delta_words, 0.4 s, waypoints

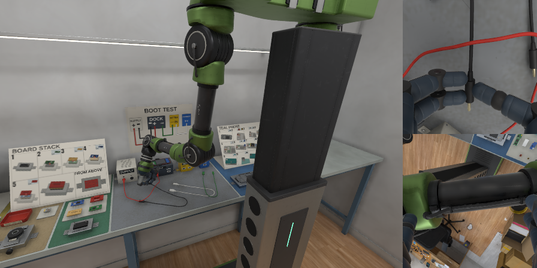R 550 -38 950, -27 91 -32, 61 42 67, 126, tips 0 -75 146, 12 74 147, -12 74 147. L -276 622 857, 3 100 9, -46 10 -88, 5, tips 0 11 129, 12 -11 131, -12 -11 130. Base. Camera 1525, 1 35 94, 100 -2 0

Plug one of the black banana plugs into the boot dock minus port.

R right 0 tipaway 0i500500500m500500500 L right 2 down 2 away 49 tipaway 10 cw 31 tipright 9 close 5t500496498i500504498m500503498 B500500500
